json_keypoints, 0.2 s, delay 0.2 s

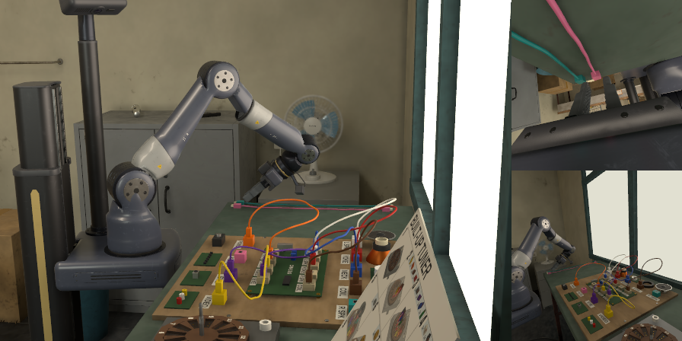R 373 206 817, -75 13 -64, -17 -99 0, 24. Base. Camera 334 -1702 1317, 3 98 -22, 100 -4 -2
{"arm": {"points": [463.1, 190.5, 893.7, 376.3, 227.9, 816.7, 368.9, 184.8, 816.5]}, "base": [0.0, 0.0, 0.000]}

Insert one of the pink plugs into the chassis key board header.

{"arm": {"points": [450.2, 191.5, 882.5, 364.0, 230.4, 805.5, 355.8, 187.4, 805.4]}}
